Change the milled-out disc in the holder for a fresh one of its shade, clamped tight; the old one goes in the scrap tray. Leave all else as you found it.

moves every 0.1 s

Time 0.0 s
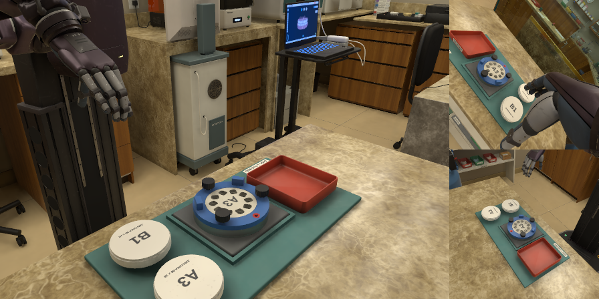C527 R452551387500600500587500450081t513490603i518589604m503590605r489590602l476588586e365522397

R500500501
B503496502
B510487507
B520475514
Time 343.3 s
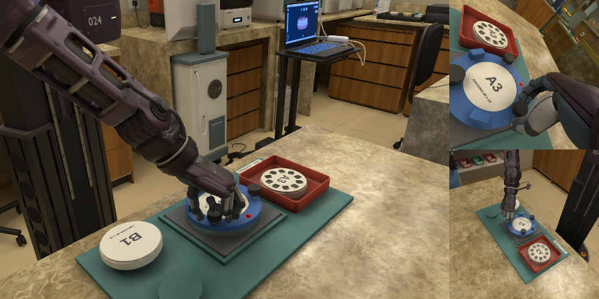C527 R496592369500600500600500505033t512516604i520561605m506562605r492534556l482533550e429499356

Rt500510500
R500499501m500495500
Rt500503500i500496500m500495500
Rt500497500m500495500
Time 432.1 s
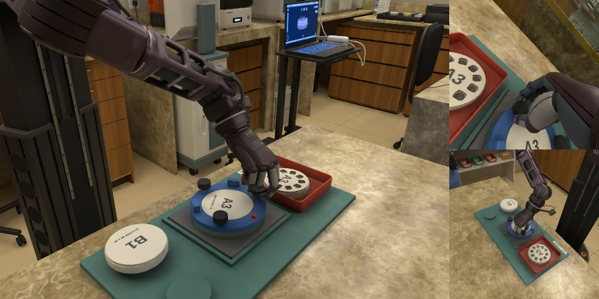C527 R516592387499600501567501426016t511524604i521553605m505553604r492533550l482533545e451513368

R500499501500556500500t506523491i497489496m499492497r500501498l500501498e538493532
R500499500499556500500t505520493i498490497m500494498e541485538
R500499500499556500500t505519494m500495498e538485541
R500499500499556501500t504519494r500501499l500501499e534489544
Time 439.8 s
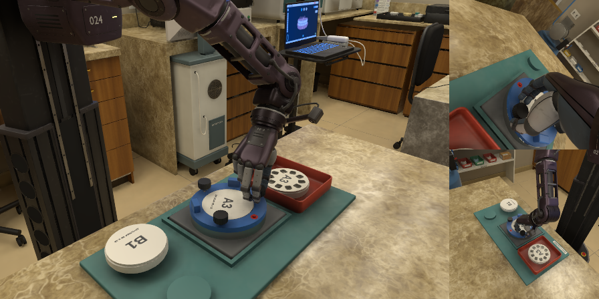C527 R516592387500600501459500409033t513516604i519561605m505562605r492534554l482534547e476505396

R500499502500444500500r500500501l500500501e481487466
R500499502500444500500r500500501l500500501
R500499502501445500500l500500501
R500500502501445500500
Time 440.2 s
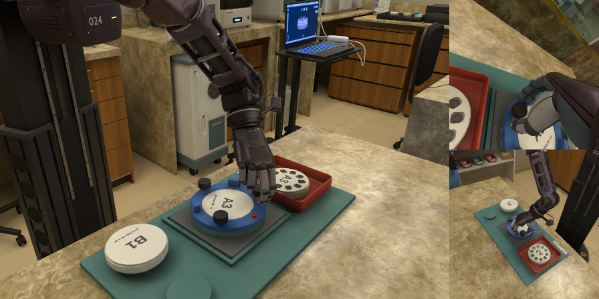C527 R516592387499600501538501408033t513517604i519561605m505562605r492534555l482533549e468499383

R500500502500445500500
R500499501500445499500
R499499500500444499500
R499499500500445500500
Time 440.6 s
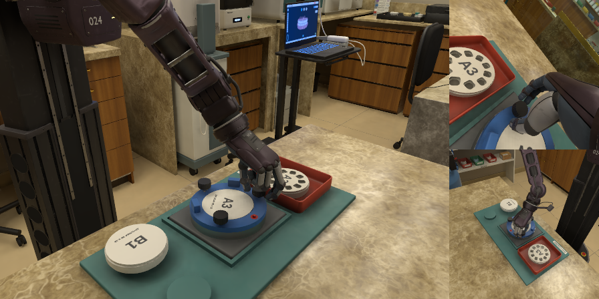C527 R516592387499600500593501463033t513517604i519561605m505562605r492534555l482533550e458496373

R499500500500448500500e472514476
R501499500500467499500
hold
hold
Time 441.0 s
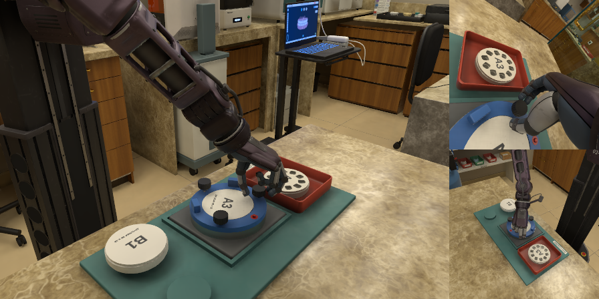C527 R516592387499600500599501513033t513517604i519561605m505562605r492534555l482533550e451499367

hold
hold
R499500500500500500500
hold
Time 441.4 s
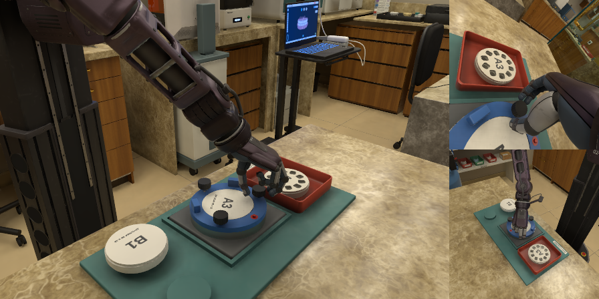C527 R516592387499600500599501512033t513517604i519561605m505562605r492534555l482533550e451499367

hold
Rt500505500i500495500m500495500
hold
hold
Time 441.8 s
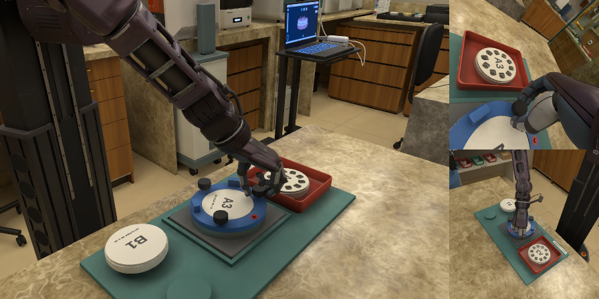C527 R516592387499600500599501512025t513520604i519557605m505558605r492534555l482533550e451499367

Rt500504500i500495500m500495500
hold
Rt500503500i501500500m500496500
Rt501510497i499494498m500496498
Rt503530488i498484494m499487494r500500498l500500498
Rt504535483i497480493m499485492l501500498
Rt504532484i497481493r500500497
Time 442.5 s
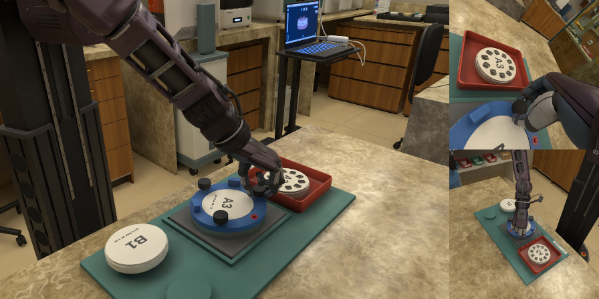C527 R516592387499600500599501512017t513525604i520555605m505553604r492534554l482533549e451499367

R501499502500512500500t504532485i497481493m500485493l501500498
R501499502500534500500t504530486i498482493m500486494r500500498
R500499501500550500500r500500498l500500498e486539493
R500499501500555500500t504530486i498484494m498487494r500500498l500500498
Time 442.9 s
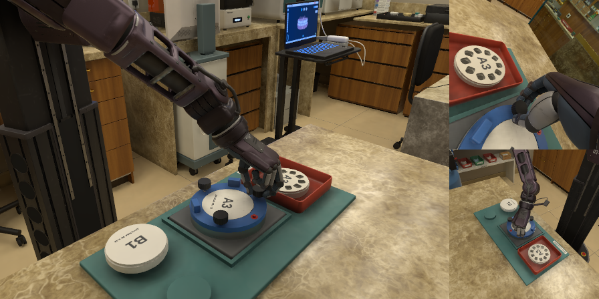C527 R516592387499600500596501472016t511524604i520553605m506552605r492534552l483533547e449507365

R500499500500556500500t505528488i498486495m498489495r500500498e516524515
R500499501499556500500t504523491i498488496m499491496r500500498l500500498e527511523
R500499501499557500500t504520493i498490497m500493497r500500498e535499530
R500500500500556500500t505517495i497492498m500494498r500501498l500501498e541488537
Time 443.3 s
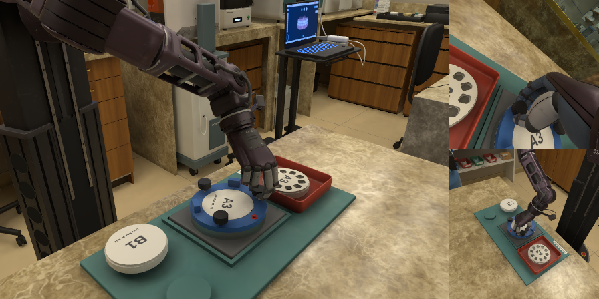C527 R516592387499600501546502411017t511524604i521553605m505552605r492534549l482533544e458513374

R500499500499556500500t505516495e538485540
R500499500499557500500t505516495i498493498m500495498e535490543
R500500500499556501500t504516495r499501499l500501499e531493546
R499500499499555501500t504519494i499491497
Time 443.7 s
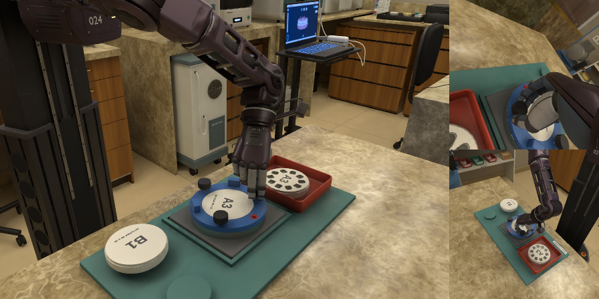C527 R516592388499600501468501405018t512523604i520554605m505552604r492535548l482534543e473508391

R501499500500545500500t505526490i498488496m500492496
R501499500500525499500t505529488i498487495m500490495
Rt506529488i498486495r500501500
Rm499489495
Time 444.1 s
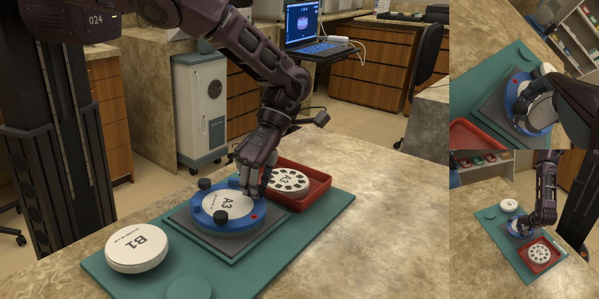C527 R516592388500600502433501426017t512524604i520554605m506552604r491536547l482535543e477509401

Rt506527489
Rt505522492i498489496m499492496
Rt502508498i499496499m501497499
R500499499t500499500i500501500m501501500
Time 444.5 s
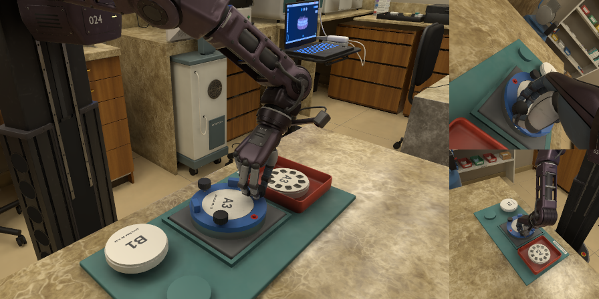C527 R516592388500600501433501426017t512523604i520554605m505553604r491536547l482535542e477509401

Rt500497500i500503500m501503500
Rt500496500i500505500m501505500
Rt501494500i500507500m500508500r500500501l500499501
Ri500505500r500497503l500498504
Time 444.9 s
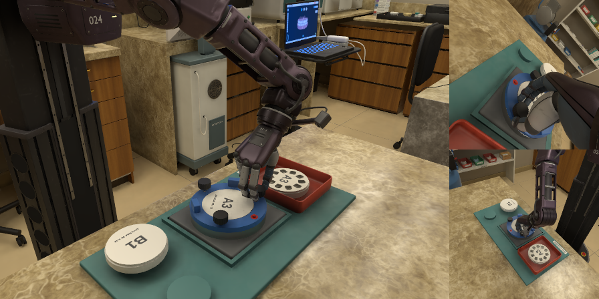C527 R517592387500600501433501426027t511519604i520559605m506558605r491536547l482535543e477509401

Rt501498500r500497504l500499503
R499499501500498500500r500499505l501499505
R499499500500480500500r500500504
R499500500500459500500r500500503l501499503e491483477
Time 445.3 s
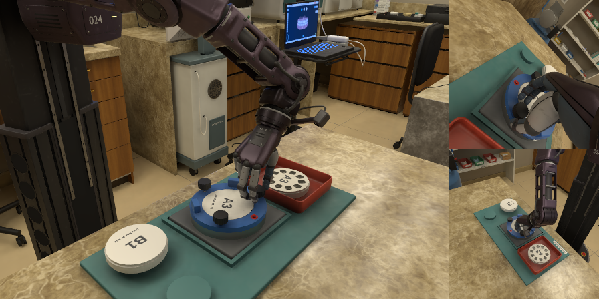C527 R517592387500600501442501419033t512516604i520562605m505562605r492534553l482533548e477507400

R499499501500447500500e485485467
R500499502500444499500r500500502l500500501e481488465
R500499502500444499500
R500499503500444500500
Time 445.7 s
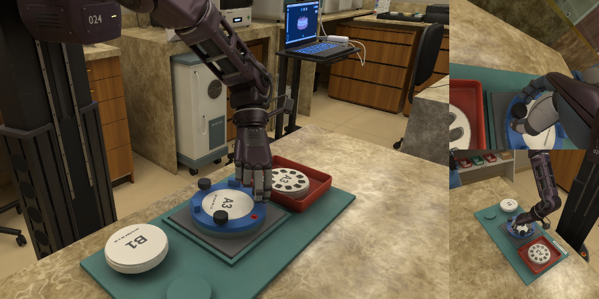C527 R516592387499600501516501401033t512517604i520562605m505562605r492534555l482533550e470501386

R500500503500444500500
R500499502501445500500
R500499500500446500500
R500499499500445499500
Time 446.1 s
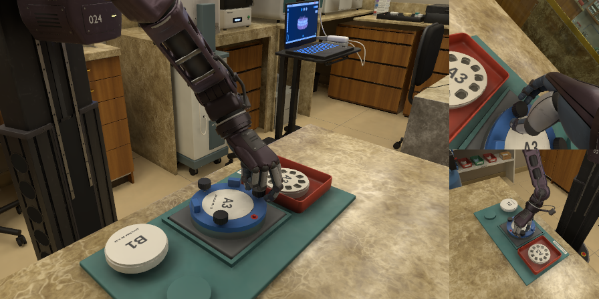C527 R517592387498600500583502444033t512517604i520562605m505562605r492534556l482533550e461496376

R499500500500445500500
R499500500500447500500e469514474
R500499500500465499500
R502498498501485498500
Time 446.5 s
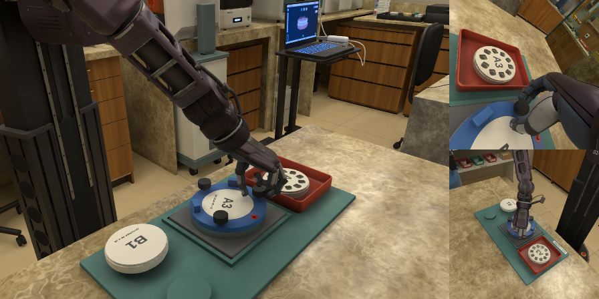C527 R516592387498600499600502509033t512517604i520562605m505562605r492534556l482533550e451499367

R502498500
hold
hold
hold
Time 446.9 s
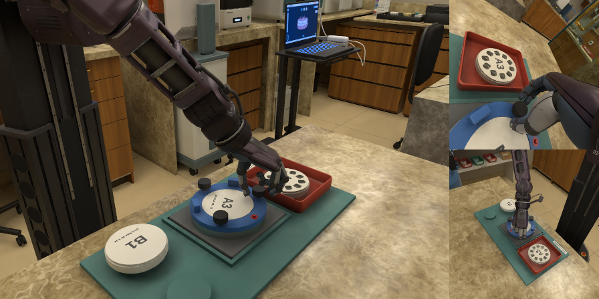C527 R517592387499600500599501513033t512517604i520562605m505562605r492534556l482533550e452499367

hold
hold
Rt500505500i500495500m500491500
hold
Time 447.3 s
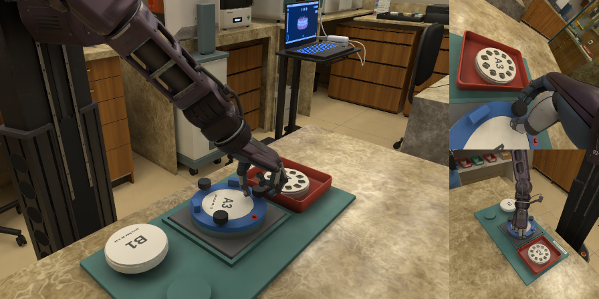C527 R517592387499600500599501512027t512519604i520559605m505558605r492534556l482533550e452499367

Ri500495500m500496500
Rt500504500i500495500m500497500
Ri500496500m500501500
Rt500504500i500499500
Rt502517495i499491497m500492497r500500499
Rt505535483i497481493m499482492r500500497l500500498
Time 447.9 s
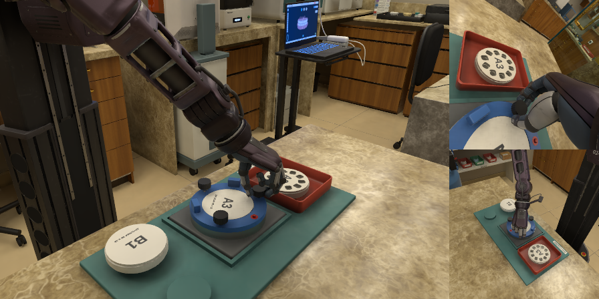C527 R516592387499600500599501512019t512523604i520555605m505554605r492534555l482533550e452499367

R500499502t507545471i496474488m499477488l501500498
Rt507541474i497476489m499481489
R500499503500510500500t506537479i497477490m500484492r500500498l501501498e492511493
R501499503500531500500t506534482i497480492m501487494r500500498
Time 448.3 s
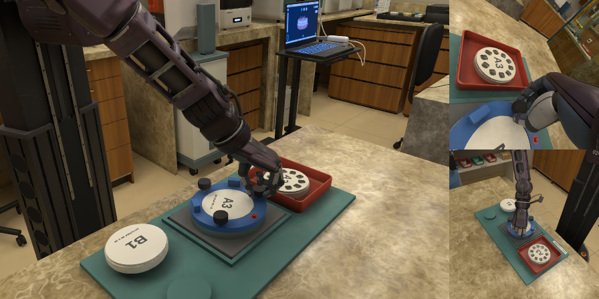C527 R516592387499600500600501507015t512525604i518555605m504550603r492534553l483533547e450500366

R500499502500548500500t505530486i499482494m500489496r500500498l500500498e487538494
R500499503500555500500t504525490i500486495m498492497r500500498l500500498
R500499502500556500500t504517494i498490497m500495498r500500498e519519516
R501499502499557500500t504512497i498492498m501498499r500500498l500500498e528511523
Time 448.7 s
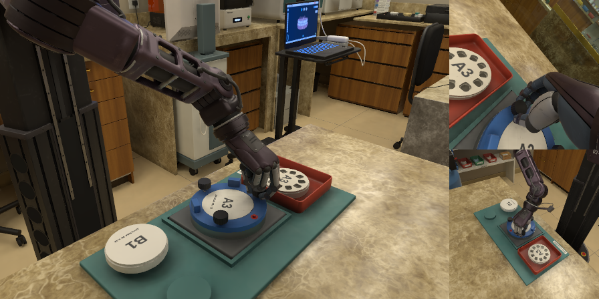C527 R516592387498600501579502439016t510524604i521554605m505551604r492534550l482533545e451512367

R501499502499557500500t505509498i498494499m500499500r500501498l500501498e534501529
R501500502500557500500t505508498i499496499m500501500e539490536
R501500501499557500500m500499500e539485541
R501499501499557500500t506511497i499494498r500501499l500501500e536486544
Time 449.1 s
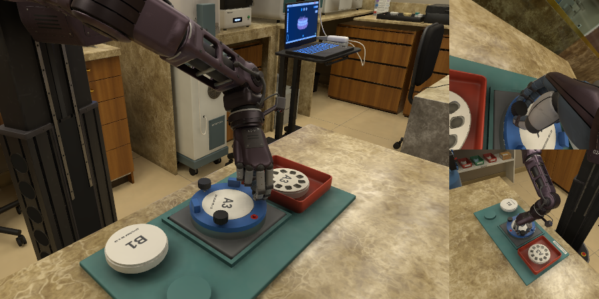C527 R516592387499600502510502400018t510523604i520554605m505552605r492534548l482534543e466510381

R501499501499556500500t506517495i499492497m500495498
R500500500499555501500t507525491i498487496m500491496
R501499500499547500500t508529489i498486495m500490496r499501500
R502498500499526499500t508530488i498486495
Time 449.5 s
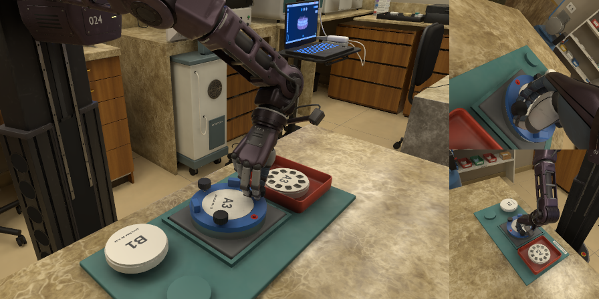C527 R516592388500600501439501421016t510524604i520553605m505551604r492535547l482535543e476509399

Rt508528489r500501499
Rt508524491i497487495m499491496
Rt508518494i497490497m499494497l500500499
R502499499t507513496i498492497m500496498
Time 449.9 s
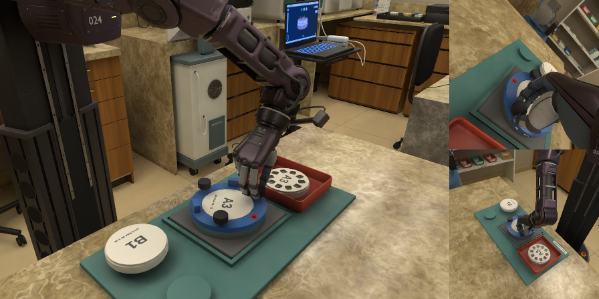C527 R516592388500600501433501425016t510524604i520554605m505551605r492536547l482535543e477509401

Rt503506499i500496499m501498499l501500500
Rt499500500i501500500m501500500l500500501
Rt499498500i501502500m500502500
Rt500496500i501504500m500505500
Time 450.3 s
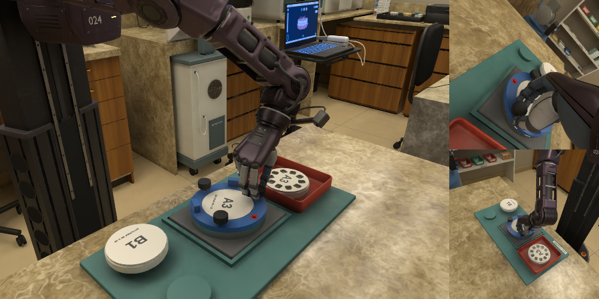C527 R516592388500600501433501426020t509522604i521555606m505553605r492536547l482535543e477509401

Rt502493500i500508500m500509500r500498502l501499502
Rt503493500i499506500m500509500r500498505l500499503
Rt503497500m500506500r500499504l501498504
R499499501500499500500t502500500m500501500r500500502l500500503e501497502
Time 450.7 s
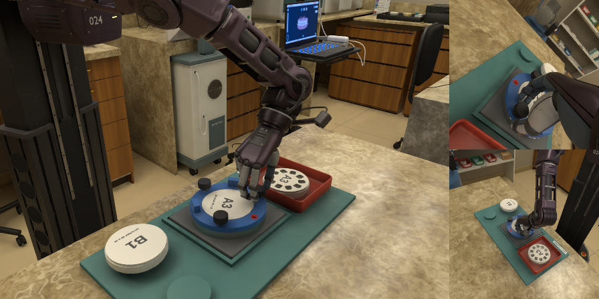C527 R517592387500600501433501426035t512515604i520562606m505563605r492534551l482534546e477509401

R498499501500482500500t501502500r500501503l500500502e499488493
R499500501500461500500e491484477
R499499501500448500500l500500501e485485467
R500499501500445500500r500500502e481489465
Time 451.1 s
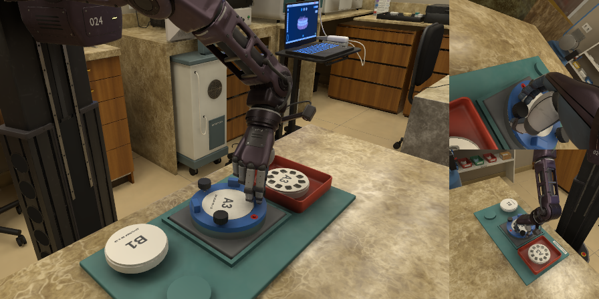C527 R516592387499600501474501403033t513517604i520562605m505562605r492535553l482534548e474504393

R500499502500444500500
R500499502501444500500l500500501
R500499502501445500500r500499501l501499501
R500499502500445499500l501499501
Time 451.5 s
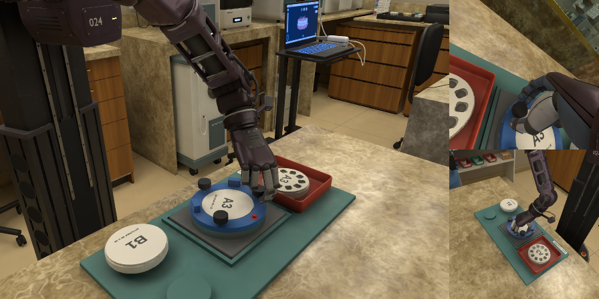C527 R517592387498600501552502415032t513517604i520562605m505562605r492535555l482533549e466498381

R500499501500445499500
R499500500500444500500
R499500500500445500500
R499500501500446500500e470515474
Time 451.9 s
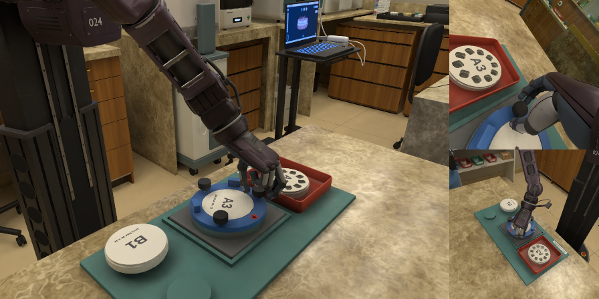C527 R516592388498600500598502479032t513517604i520562605m505562605r492534555l482533550e457496371

R500499500500463499500
R501498497500484498500
hold
R501499502500500500500
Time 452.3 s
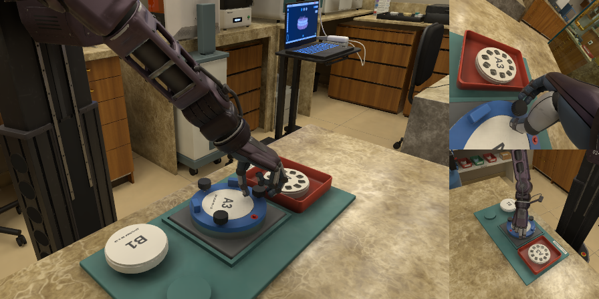C527 R516592387499600499599501512032t513517604i520562605m505562605r492534555l482533550e451499367

hold
R500500500
hold
hold
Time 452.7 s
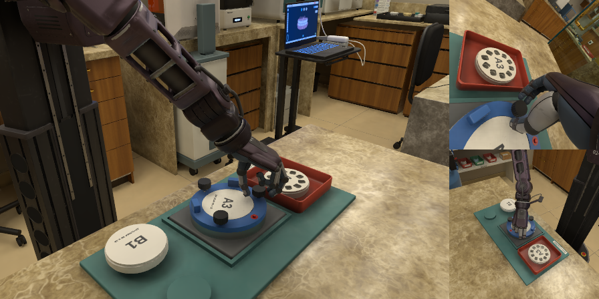C527 R516592387499600499599501512032t513517604i520562605m505562605r492534555l482533550e451499367

Rt500505500i500494500m500495500
R500499502
Rt500505500i500494500m500495500
Rt500504500i500495500m500495500
